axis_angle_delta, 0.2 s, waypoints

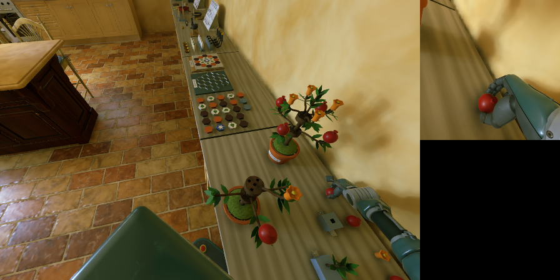R 657 -316 849, 0 0 -100, 99 -16 0, 43, tips 15 17 124, 24 75 125, 7 75 126, -10 41 66, -21 39 60. Base. Camera 116 37 1596, 50 34 -79, 56 -83 0

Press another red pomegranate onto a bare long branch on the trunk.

position: 0.0 0.0 0.0; rotation: 0.56 0.33 0.76 0.6; gripper: 2.6; thumb: 0.2 2.1 -0.4; index: -0.1 -0.9 -0.2; middle: -0.1 -1.0 -0.3; ring: 0.0 0.0 -0.3; little: 0.1 0.0 -0.3
base: 0.0 0.0 0.0
